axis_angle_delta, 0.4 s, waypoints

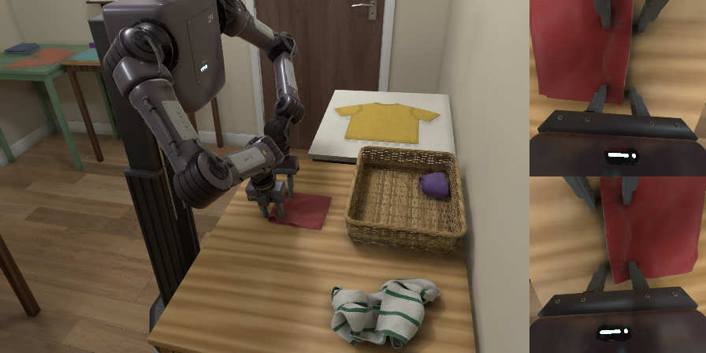R 278 -13 16, 9 18 -98, 100 -3 9, 41. L 278 99 16, 8 -18 -98, -100 0 -8, 41. Base. Camera 621 -984 820, -29 79 -54, 95 30 -8

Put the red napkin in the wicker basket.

right position: 0.9 -0.1 -0.5; rotation: 0.30 -0.91 0.30 0.7; gripper: 1.6
left position: 0.9 0.0 -0.4; rotation: -0.44 -0.90 -0.09 0.6; gripper: 1.7
base: 0.0 0.0 0.0
